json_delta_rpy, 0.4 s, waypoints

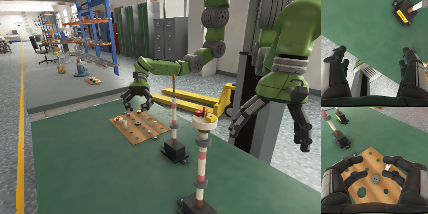R 613 83 84, 34 76 -55, 91 -41 0, 40, tips 18 -31 134, 18 25 130, -18 24 130, -18 -24 130. L 376 509 156, 15 3 -99, 82 -56 10, 126, tips 18 74 147, 18 -74 147, -18 -74 147, -18 74 147. Base. Camera 718 784 404, -27 -87 -41, -95 31 -4

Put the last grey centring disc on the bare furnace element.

{"right": {"position": {"x": 1.4, "y": -1.9, "z": -9.6}, "rotation": {"roll": -0.1, "pitch": -0.1, "yaw": -0.7}, "grip": 0.30, "thumb": {"thumb_x": 0.0, "thumb_y": 3.9, "thumb_z": -3.1}, "index": {"index_x": 0.0, "index_y": 2.3, "index_z": 0.7}, "middle": {"middle_x": 0.0, "middle_y": 3.5, "middle_z": 0.5}, "ring": {"ring_x": 0.0, "ring_y": -3.4, "ring_z": 0.4}}, "left": {"position": {"x": -0.3, "y": 0.1, "z": 0.0}}, "base": {"forward": 0.0, "left": -0.1, "turn_left": 0.0}}
